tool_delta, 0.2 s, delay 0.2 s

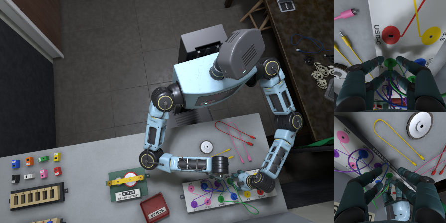R 265 1044 -41, 22 97 -13, 51 0 86, 31, tips 19 -23 131, 19 23 131, -19 24 131, -19 -24 131. L 370 1131 -96, -24 97 -6, 18 -1 -98, 23, tips 19 19 131, 19 -20 131, -19 -8 132, -19 9 132. Base. Camera 1209, 0 97 25, 100 0 0

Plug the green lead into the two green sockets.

R499499500500500500501t500500500i500500500m500500500r500500500 L503500511501502500499t500500500i500500500m500502497r500496497 B500500500
